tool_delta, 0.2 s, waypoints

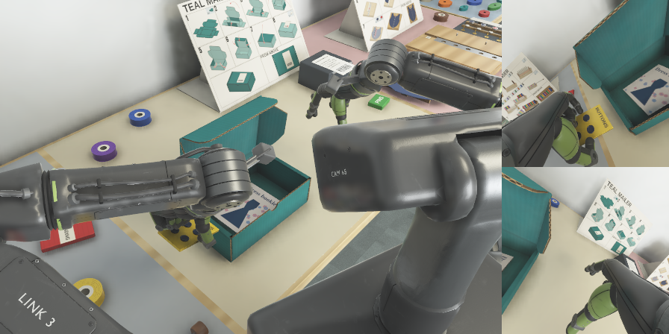R 181 549 795, 0 100 0, -52 0 86, 96, tips 15 -12 123, 24 105 124, 7 106 125, -10 40 66, -21 39 60. L -96 557 486, 0 100 0, 73 0 -68, 32, tips 16 -15 109, 16 -78 108, 6 -45 63, -10 -43 56, -22 -42 51. Base. Camera 669, 1 65 76, 100 -2 0

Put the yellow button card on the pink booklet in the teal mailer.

R500500500t500500500i500500500m500500500r500500500l500500500 L556509501499500502485t500493498i501507498m500500500r500500500l501501501 B500500500
